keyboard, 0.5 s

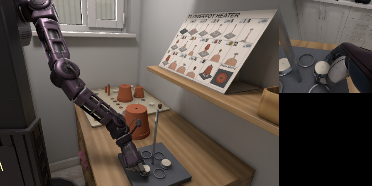R 42 497 494, 53 84 8, 14 0 -99, 21, tips 13 16 105, 13 61 105, 5 38 53, -8 36 47, -18 35 43. Base. Camera 1319, 2 37 93, 100 -5 0

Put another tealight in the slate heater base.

> d1 r12 z9 thumb -1 -12 1 index 0 13 2 middle 0 -1 5 ring 0 -2 3 little 0 0 3
